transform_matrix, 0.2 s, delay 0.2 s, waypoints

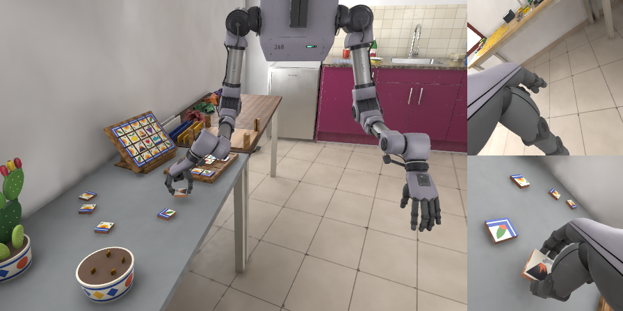R 365 -425 48, 0 0 -100, 13 -99 0, 43, tips 15 18 124, 23 76 126, 5 76 125, -11 40 61, -27 38 56. L 518 347 84, 0 0 -100, -100 0 0, 96, tips 15 12 123, 26 -105 124, 5 -106 125, -16 -106 122, -40 -102 103. Base. Camera 1403 -101 676, -90 -10 -41, -10 99 -2
right matrix: 0.991 0.131 0.001 0.365 0.131 -0.991 0.004 -0.425 0.001 -0.004 -1.000 0.048; gripper: 0.043; thumb: 0.015 0.018 0.124; index: 0.023 0.076 0.126; middle: 0.005 0.076 0.125; ring: -0.011 0.040 0.061; little: -0.027 0.038 0.056
left matrix: 0.001 -1.000 0.001 0.518 -1.000 -0.001 -0.001 0.347 0.001 -0.001 -1.000 0.084; gripper: 0.096; thumb: 0.015 0.012 0.123; index: 0.026 -0.105 0.124; middle: 0.005 -0.106 0.125; ring: -0.016 -0.106 0.122; little: -0.040 -0.102 0.103
base: 0.000 0.000 0.000

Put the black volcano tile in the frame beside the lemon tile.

right matrix: 1.000 -0.015 0.004 0.280 -0.015 -1.000 0.004 -0.415 0.004 -0.004 -1.000 0.078; gripper: 0.029; thumb: 0.016 0.031 0.122; index: 0.022 0.067 0.125; middle: 0.005 0.069 0.124; ring: -0.011 0.041 0.057; little: -0.027 0.039 0.053
left matrix: 0.001 -1.000 0.001 0.518 -1.000 -0.001 0.000 0.346 0.000 -0.001 -1.000 0.083
